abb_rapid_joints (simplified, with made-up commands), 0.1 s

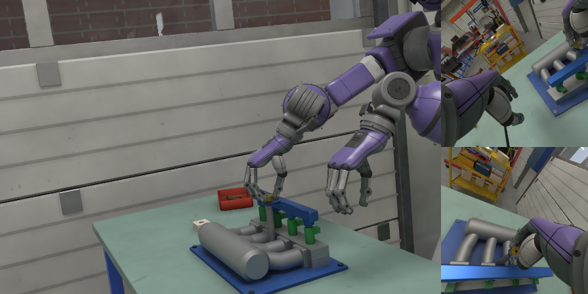R joints 87 12 -64 74 23 -93 77, 632 -49 143, 0 0 -100, 89 -46 0, 16, tips 10 33 123, 22 61 124, 5 68 126, -13 61 121. L joints 65 31 -33 100 30 -86 29, 586 173 159, 0 0 -100, -100 7 0, 37, tips 15 -20 124, 21 -73 126, 4 -73 125, -13 -73 122. Torso joints 458. Camera 1188 887 437, -43 -89 -15, -89 45 -12
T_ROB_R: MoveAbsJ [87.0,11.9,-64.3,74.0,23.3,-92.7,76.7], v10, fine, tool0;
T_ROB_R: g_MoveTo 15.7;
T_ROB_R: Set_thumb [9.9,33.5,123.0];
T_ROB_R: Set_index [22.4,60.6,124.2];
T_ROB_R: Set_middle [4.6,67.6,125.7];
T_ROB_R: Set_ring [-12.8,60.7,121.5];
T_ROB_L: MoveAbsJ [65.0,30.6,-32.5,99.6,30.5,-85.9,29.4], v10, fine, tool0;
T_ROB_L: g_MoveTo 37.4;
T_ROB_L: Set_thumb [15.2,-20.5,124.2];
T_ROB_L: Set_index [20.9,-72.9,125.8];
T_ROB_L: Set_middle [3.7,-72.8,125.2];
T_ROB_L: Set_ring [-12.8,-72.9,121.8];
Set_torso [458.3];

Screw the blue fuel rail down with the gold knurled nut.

T_ROB_R: MoveAbsJ [87.0,12.3,-64.0,74.5,23.4,-93.4,76.9], v30, fine, tool0;
T_ROB_R: g_MoveTo 3.1;
T_ROB_R: Set_thumb [8.8,32.9,123.0];
T_ROB_R: Set_index [22.6,60.6,124.2];
T_ROB_R: Set_middle [4.1,68.2,125.7];
T_ROB_R: Set_ring [-12.8,60.6,121.5];
T_ROB_L: MoveAbsJ [64.8,31.4,-31.9,102.5,31.1,-88.1,30.2], v150, fine, tool0;
T_ROB_L: g_MoveTo 60.8;
T_ROB_L: Set_thumb [15.2,-7.1,124.2];
T_ROB_L: Set_index [20.9,-86.3,125.8];
T_ROB_L: Set_middle [3.7,-86.3,125.2];
T_ROB_L: Set_ring [-12.8,-86.9,121.8];
